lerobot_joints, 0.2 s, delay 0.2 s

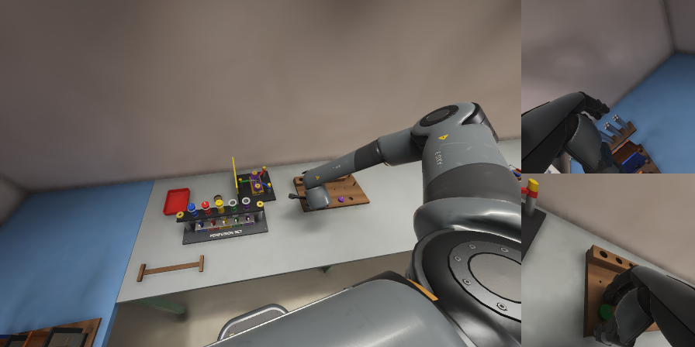R joints 76 69 -121 100 -148 50 -54, 484 -365 35, 1 -3 -100, 78 -62 2, 40, tips 16 18 123, 26 75 124, 6 75 125, -13 40 66. L joints 35 142 -62 111 -91 52 -101, 347 602 356, 0 1 -100, -23 -97 -1, 96, tips 17 13 122, 29 -106 123, 6 -107 125, -18 -107 121. Torso joints 727. Base. Head -17 48. Camera 126 -23 720, 64 -20 -74, -30 -95 0
{"right_j1.pos": 76.2, "right_j2.pos": 68.6, "right_j3.pos": -120.7, "right_j4.pos": 100.1, "right_j5.pos": -148.0, "right_j6.pos": 50.4, "right_j7.pos": -54.4, "right_grip.pos": 42, "right_thumb_x.pos": 16.2, "right_thumb_y.pos": 18.1, "right_thumb_z.pos": 123.4, "right_index_x.pos": 26.1, "right_index_y.pos": 74.8, "right_index_z.pos": 124.2, "right_middle_x.pos": 5.6, "right_middle_y.pos": 75.1, "right_middle_z.pos": 124.6, "right_ring_x.pos": -13.1, "right_ring_y.pos": 40.0, "right_ring_z.pos": 66.3, "left_j1.pos": 35.0, "left_j2.pos": 141.7, "left_j3.pos": -62.1, "left_j4.pos": 111.5, "left_j5.pos": -91.4, "left_j6.pos": 51.8, "left_j7.pos": -100.6, "left_grip.pos": 100, "left_thumb_x.pos": 16.9, "left_thumb_y.pos": 12.7, "left_thumb_z.pos": 122.0, "left_index_x.pos": 29.1, "left_index_y.pos": -106.0, "left_index_z.pos": 123.5, "left_middle_x.pos": 5.6, "left_middle_y.pos": -106.9, "left_middle_z.pos": 124.6, "left_ring_x.pos": -18.0, "left_ring_y.pos": -107.0, "left_ring_z.pos": 121.0, "t1.pos": 727.1, "forward.pos": 0.0, "left.pos": 0.0, "turn_left.pos": 0.0, "pan.pos": -17.3, "tilt.pos": 47.8}

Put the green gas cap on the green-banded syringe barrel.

{"right_j1.pos": 75.6, "right_j2.pos": 68.0, "right_j3.pos": -120.5, "right_j4.pos": 99.4, "right_j5.pos": -148.4, "right_j6.pos": 50.2, "right_j7.pos": -53.9, "right_grip.pos": 41, "right_thumb_x.pos": 17.1, "right_thumb_y.pos": 18.9, "right_thumb_z.pos": 123.4, "right_index_x.pos": 26.1, "right_index_y.pos": 74.1, "right_index_z.pos": 124.2, "right_middle_x.pos": 5.6, "right_middle_y.pos": 74.6, "right_middle_z.pos": 124.3, "right_ring_x.pos": -13.3, "right_ring_y.pos": 40.0, "right_ring_z.pos": 66.0, "left_j1.pos": 35.0, "left_j2.pos": 141.6, "left_j3.pos": -62.0, "left_j4.pos": 111.4, "left_j5.pos": -91.5, "left_j6.pos": 51.9, "left_j7.pos": -100.5, "left_grip.pos": 100, "left_thumb_x.pos": 16.8, "left_thumb_y.pos": 12.6, "left_thumb_z.pos": 122.0, "left_index_x.pos": 29.1, "left_index_y.pos": -106.0, "left_index_z.pos": 123.5, "left_middle_x.pos": 5.6, "left_middle_y.pos": -106.9, "left_middle_z.pos": 124.6, "left_ring_x.pos": -18.0, "left_ring_y.pos": -107.0, "left_ring_z.pos": 121.0, "t1.pos": 727.0, "forward.pos": 0.0, "left.pos": 0.0, "turn_left.pos": 0.0, "pan.pos": -17.3, "tilt.pos": 47.8}
